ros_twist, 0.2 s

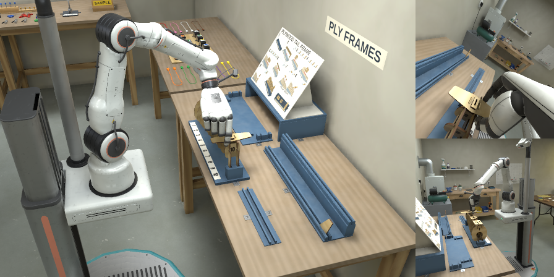R 491 75 174, 5 -3 -100, 0 -100 3, 27, tips 21 34 176, 21 101 178, 9 64 89, -15 61 80, -31 60 72. Base. Camera 101 -1164 1051, 21 80 -56, 97 -26 0

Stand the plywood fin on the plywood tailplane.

twist: {linear: {x: 0.000, y: 0.000, z: 0.000}, angular: {x: 0.00, y: 0.00, z: 0.00}}
gripper: {position: 0.030}
thumb: {thumb_x: 0.000, thumb_y: -0.007, thumb_z: 0.000}
index: {index_x: 0.000, index_y: 0.000, index_z: 0.000}
middle: {middle_x: 0.000, middle_y: -0.003, middle_z: 0.036}
ring: {ring_x: 0.002, ring_y: -0.013, ring_z: 0.030}
little: {little_x: 0.001, little_y: -0.015, little_z: 0.030}
cmd_vel: {linear: {x: 0.000, y: 0.000}, angular: {z: 0.00}}
